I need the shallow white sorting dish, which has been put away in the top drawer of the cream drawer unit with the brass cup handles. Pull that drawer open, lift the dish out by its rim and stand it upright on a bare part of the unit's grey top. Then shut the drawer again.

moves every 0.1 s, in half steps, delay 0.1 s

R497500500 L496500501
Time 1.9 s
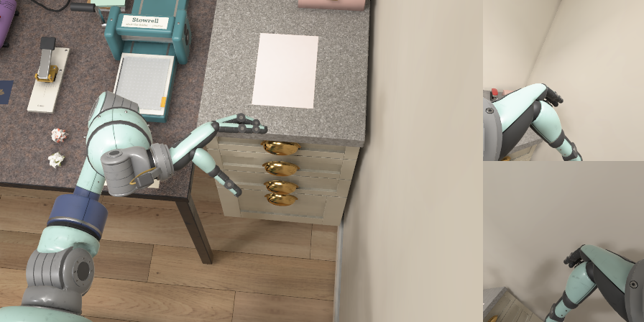C565 R485775241516551584598500481096t515488623i521606624m504606625r487607622e436813153 L489749365587542474461528412096t515512623i521394624m504394625r487393622e411791412

R497494500 L496494501
R496482501e501492504 L496482501e496472501
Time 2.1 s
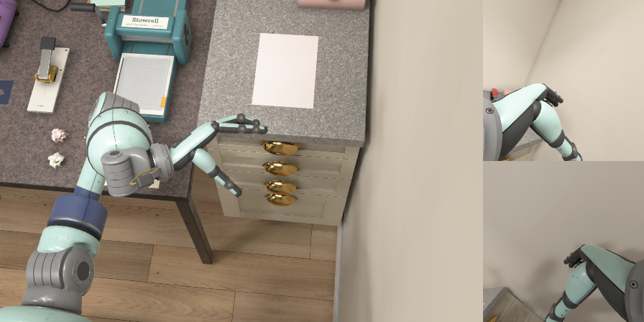C565 R485775241516551584598501481096t515488623i521606624m504606625r487607622e436813153 L489749365587542474461527412096t515512623i521394624m504394625r487393622e411791412

R496468501e501476504 L497468502e497460500
R496454501e504466505 L495456504e494446502
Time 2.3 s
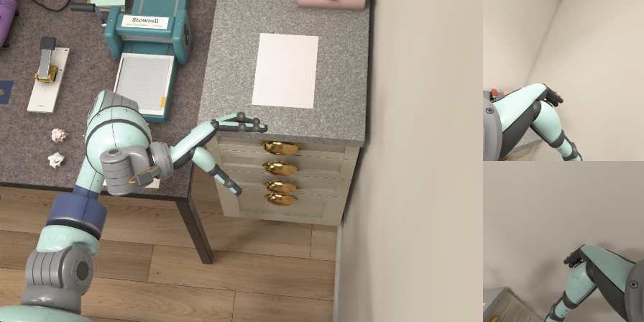C565 R485771241516551584598500481096t515488623i521606624m504606625r487607622e436810153 L489745365587542474461528412096t515512623i521394624m504394625r487393622e411787412

R497452500e508464507 L494454502e490438503
R498456501e505468506 L496458501e491442502
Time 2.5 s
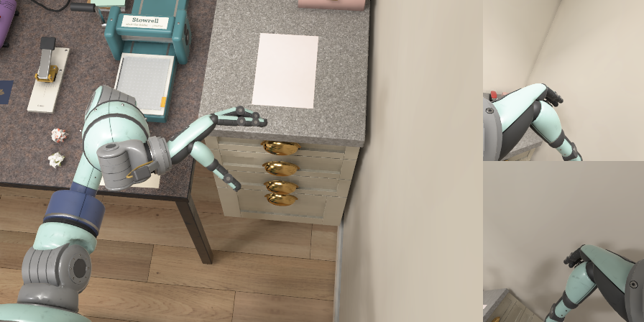C565 R485767241516551584598500481096t515488623i521606624m504606625r487607622e436807153 L489741365587542474461527412096t515512623i521394624m504394625r487393622e411785412

R497460502e501470504 L496460501e496448501
R496456501e501466504 L496456501e496446501
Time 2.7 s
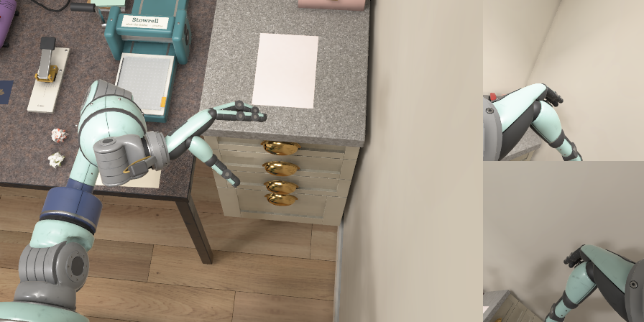C565 R485763241516551584598500481096t515488623i521606624m504606625r487607622e437803154 L489737365587542474461527412096t515512623i521394624m504394625r487393622e410779412

R497458500e501468504 L496458501e496446501
R497462500e500470503 L496462501e496450501
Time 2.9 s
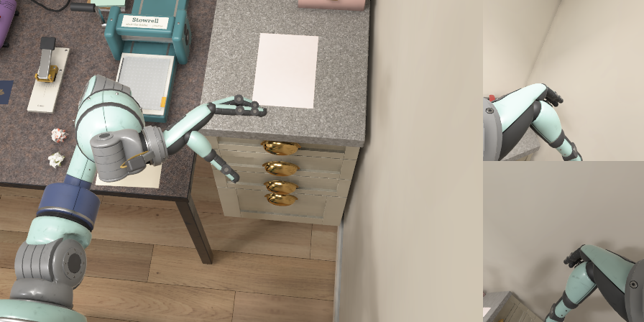C565 R485757241516551584598500481096t515488623i521606624m504606625r487607622e437796154 L489731365587542474461527412096t515512623i521394624m504394625r487393622e410772412

R497464500e500472503 L496464501e496452501
R496462501e502474506 L496464501e496452501
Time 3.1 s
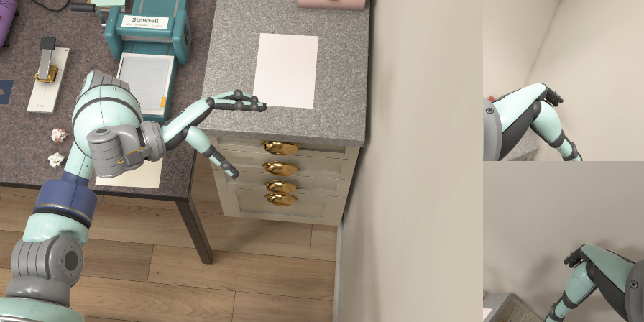C565 R485753241516551584598500481096t515488623i521606624m504606625r487607622e436792153 L489727365587542474461527412096t515512623i521394624m504394625r487393622e410769412

R496460501e502472506 L496462501e496450501
R497464502e499472506 L496464501e496452501
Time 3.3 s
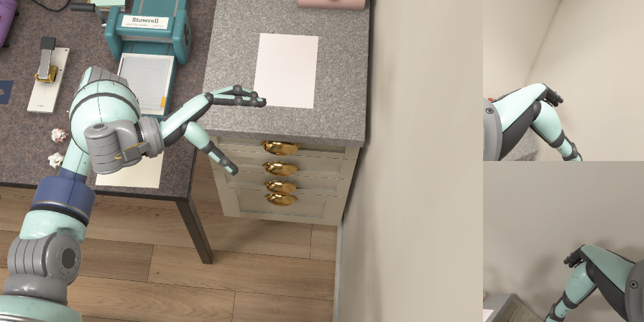C565 R485750241516551584598500481096t515488623i521606624m504606625r487607622e436790154 L489724365587542474461527412096t515512623i521394624m504394625r487393622e410767412

R496474501e494480502 L494474502e500466500
R497486500e495494504 L496488501e500478500
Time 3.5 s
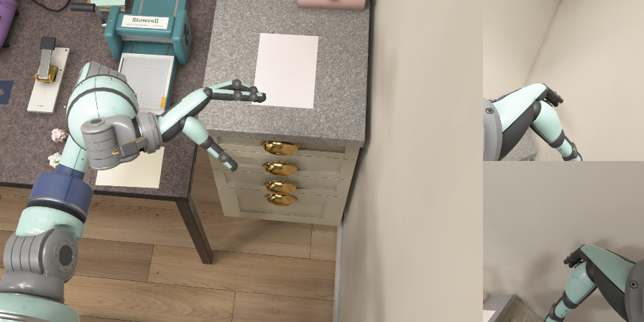C565 R485746241516551584598501481096t515488623i521606624m504606625r487607622e436784153 L489720365587542474461527412096t515512623i521394624m504394625r487393622e411762412

hold
L497498502
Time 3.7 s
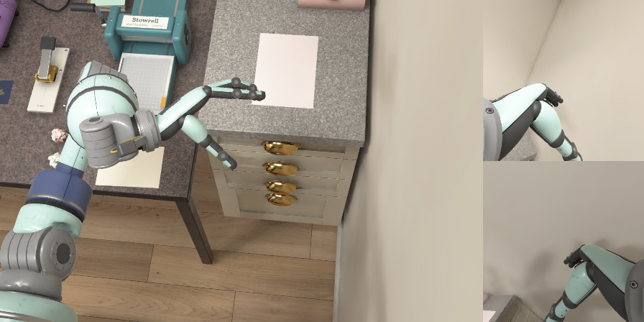C565 R485746241516551584598500481096t515488623i521606624m504606625r487607622e435784153 L489720365587542474461527412096t515512623i521394624m504394625r487393622e411762412

hold
hold
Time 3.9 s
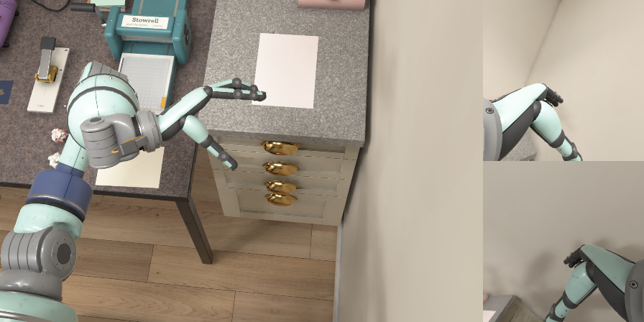C565 R485746241516551584598501481096t515488623i521606624m504606625r487607622e435784153 L489720365587542474461527412096t515512623i521394624m504394625r487393622e411762412

hold
R496496501 Lt514491502i501494498m500497500
Lt545465498i502482491m500486497r499494498
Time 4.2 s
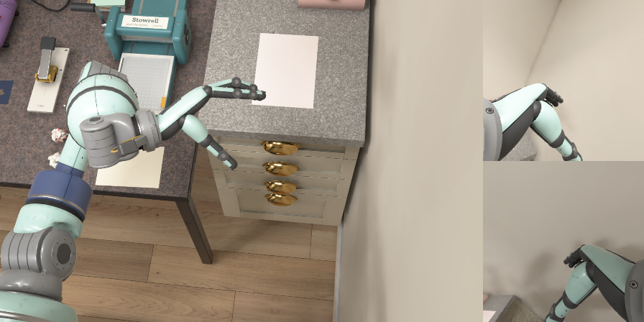C565 R485746241516551584598500481096t515488623i521606624m504606625r487607622e435784153 L489720365587542474461527412096t516512623i521394624m504394625r487393622e411762412

Lt558435481i504473484m500477494r498484493
Lt539416461i504471478m500466485r496470483
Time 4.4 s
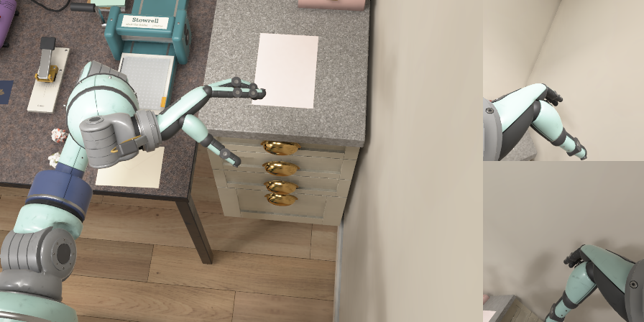C565 R485746241516551584598500481096t515488623i521606624m504606625r487607622e435784153 L489720365587542474461527412092t549491624i523383619m504384624r487389620e411762412

Lt500421454i503482484m500473484
Lt480449469m501480485r497482485
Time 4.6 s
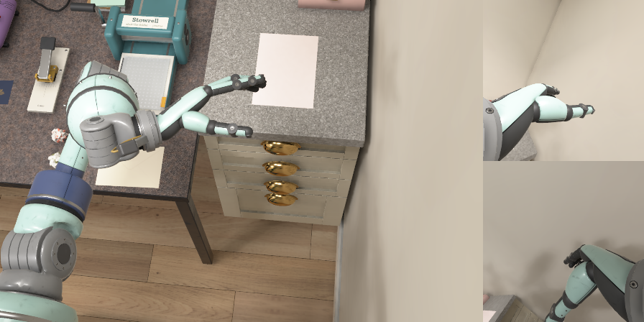C565 R485746241516551584598500481096t515488623i521606624m504606625r487607622e435784153 L489720365587542474461527412066t578448606i525367608m504367618r485374614e411762412

Lt482477486m501491492r499490491
Lt491493496i500506504m500499499r499495494
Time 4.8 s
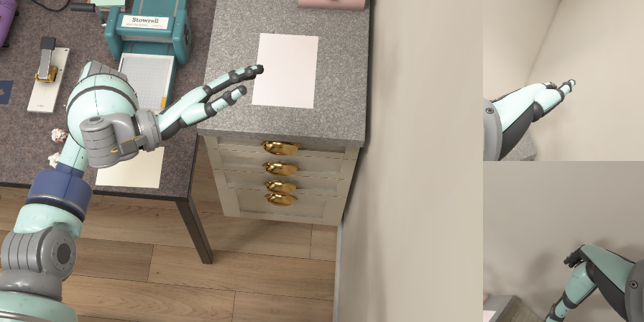C565 R485746241516551584598500481096t515488623i521606624m504606625r487607622e435784153 L489720365587542474461527412034t567404578i526360601m504351607r483361603e411762412

Lt499500502i498527513m500518512r501507506
Lt502503503i497546509m500544515r502532516
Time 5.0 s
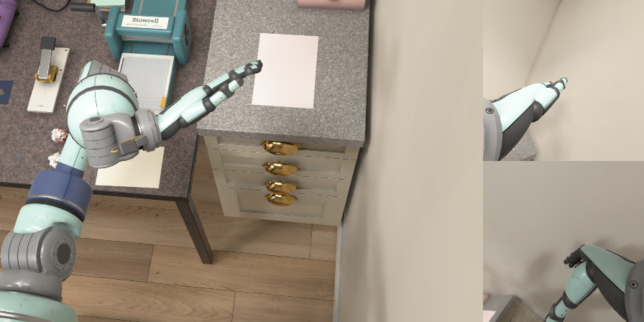C565 R485746241516551584598500481096t515488623i521606624m504606625r487607622e435784153 L489720365587542474461527412028t560398575i526361602m505349605r482355598e411762412

Lt503504504i498546498m500553506r503551509
Lt503504503i499529494m500541496r503550497
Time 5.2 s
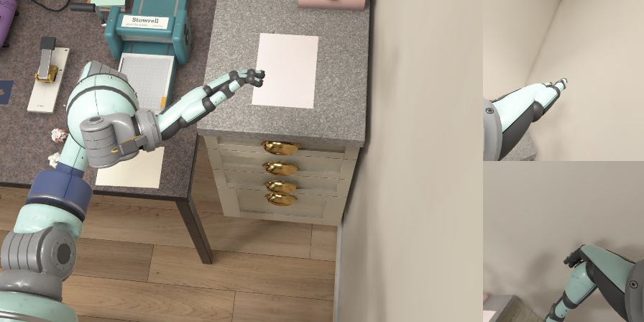C565 R485746241516551584598500481096t515488623i521606624m504606625r487607622e435784153 L489720365587542474461527412000t560400577i524399612m505383620r484379615e411762412

Lt504503501i500511496m500520494r502530490
Lt503503501i500505498m500509497
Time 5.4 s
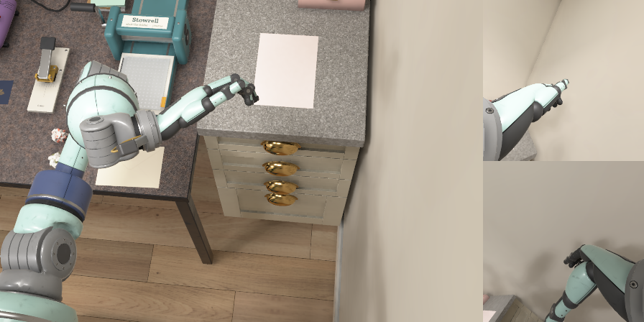C565 R485746241516551584598500481096t515488623i521606624m504606625r487607622e435784153 L489720365587542474461527412000t562402579i523417607m505409615r486414610e411762412

Lm500505497
L496500501500502500500
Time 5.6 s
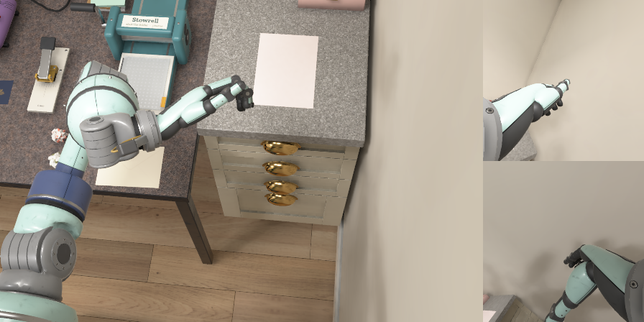C565 R485746241516551584598500481096t515488623i521606624m504606625r487607622e435784153 L489720365587542474461527412000t564403579i523418606m505413613r487420606e411762412

L495508506506510505500r500501500
L497518512512522513500
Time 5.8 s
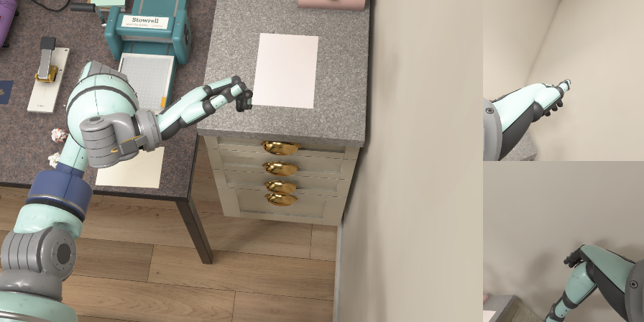C565 R485746241516551584598500481096t515488623i521606624m504606625r487607622e435784153 L489720365587542474460527412000t564405580i523420605m505416611r487421606e411762412

L499530518519532518500
L500542523526540521500
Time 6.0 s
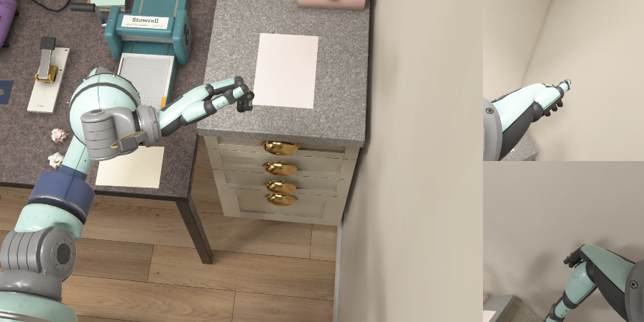C565 R485746241516551584598500481096t515488623i521606624m504606625r487607622e435784153 L489722366582547469452529417000t564405580i523420605m505416611r487422606e413768411

L499548526530542520500
L498550527535542519500
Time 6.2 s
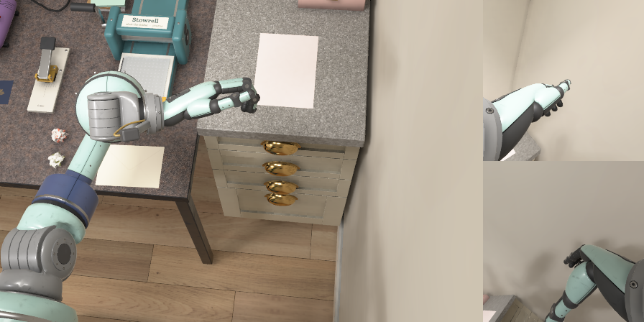C565 R485746241516551584598500481096t515488623i521606624m504606625r487607622e435784153 L489729368570559461434533432000t564405580i523420605m505416611r487422606e416781408

L499556528538542517500
L499560528540540513500
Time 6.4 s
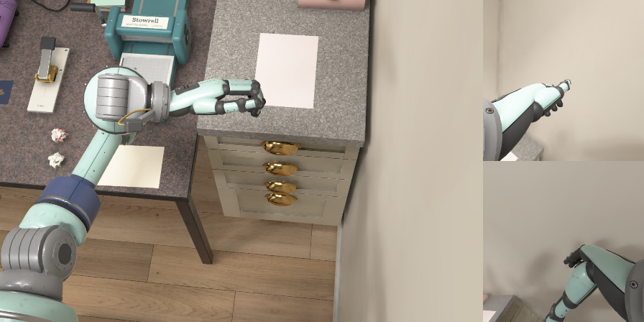C565 R485746241516551584598500481096t515488623i521606624m504606625r487607622e435784153 L488735371559569459422536449000t565405580i523420605m505416611r487422606e417786406

L500566530542538509500
L501570532545538506500
